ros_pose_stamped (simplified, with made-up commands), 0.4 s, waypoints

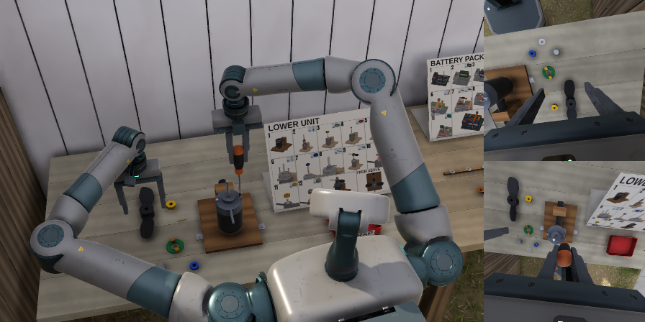R 561 90 1172, 0 0 -100, -12 -99 0, 29. L 590 374 1028, 0 0 -100, 9 100 0, 99. Camera -557 356 2287, 69 -17 -70, -27 -96 -3
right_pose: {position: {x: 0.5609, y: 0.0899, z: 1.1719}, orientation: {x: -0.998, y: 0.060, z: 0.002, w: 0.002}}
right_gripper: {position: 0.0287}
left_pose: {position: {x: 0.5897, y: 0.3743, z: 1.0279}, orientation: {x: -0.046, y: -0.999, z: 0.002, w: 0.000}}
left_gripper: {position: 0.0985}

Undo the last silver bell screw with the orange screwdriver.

right_pose: {position: {x: 0.5626, y: 0.0907, z: 1.1727}, orientation: {x: -0.844, y: 0.536, z: 0.002, w: 0.002}}
right_gripper: {position: 0.0002}
left_pose: {position: {x: 0.5899, y: 0.3743, z: 1.0278}, orientation: {x: -0.046, y: -0.999, z: 0.002, w: 0.000}}
